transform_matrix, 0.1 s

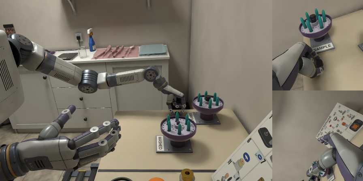R 491 -212 323, 47 87 15, 88 -47 -6, 96, tips 15 -12 123, 21 106 124, 4 106 125, -13 107 122, -28 104 102. L 716 303 20, 5 -35 -94, -99 -14 0, 14, tips 15 -26 124, 15 -66 126, 6 -43 74, -10 -40 66, -22 -39 59. Camera 628 -562 543, -10 90 -42, 99 8 -7
right matrix: -0.013 0.881 0.472 0.491 -0.159 -0.468 0.869 -0.212 0.987 -0.063 0.146 0.323; gripper: 0.096; thumb: 0.015 -0.012 0.123; index: 0.021 0.106 0.124; middle: 0.004 0.106 0.125; ring: -0.013 0.107 0.122; little: -0.028 0.104 0.102
left matrix: 0.133 -0.990 0.048 0.716 -0.926 -0.141 -0.351 0.303 0.354 0.002 -0.935 0.020; gripper: 0.014; thumb: 0.015 -0.026 0.124; index: 0.015 -0.066 0.126; middle: 0.006 -0.043 0.074; ring: -0.010 -0.040 0.066; little: -0.022 -0.039 0.059

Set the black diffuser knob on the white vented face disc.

right matrix: -0.013 0.882 0.472 0.491 -0.159 -0.468 0.869 -0.212 0.987 -0.063 0.146 0.323
left gripper: 0.009; thumb: 0.015 -0.028 0.124; index: 0.016 -0.060 0.126; middle: 0.006 -0.044 0.073; ring: -0.010 -0.040 0.065; little: -0.021 -0.039 0.059
